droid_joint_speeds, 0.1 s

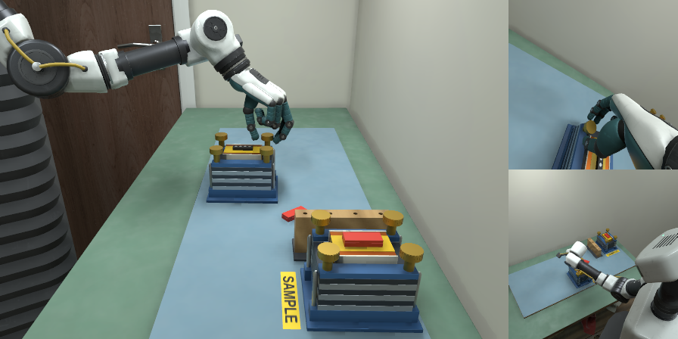R joints 23 18 77 -5 -72 39, 539 -434 119, -1 1 -100, 75 -66 -1, 30, tips 15 24 124, 24 69 125, 6 69 125, -10 40 66, -21 39 60. Torso joints 449. Base. Camera 147 -1115 398, 43 80 -41, 88 -48 -1

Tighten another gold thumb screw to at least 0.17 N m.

[-0.02, 0.45, 0.04, 1.56, 0.24, -1.97, 0.69, 0.000, 0.000, 0.000, 0.000, 0.000, 0.000, 0.000, 0.000, 0.000, 0.000, 0.000, 0.000, 0.000, 0.000, 0.000, 0.000, 0.000, 0.000, 0.00]
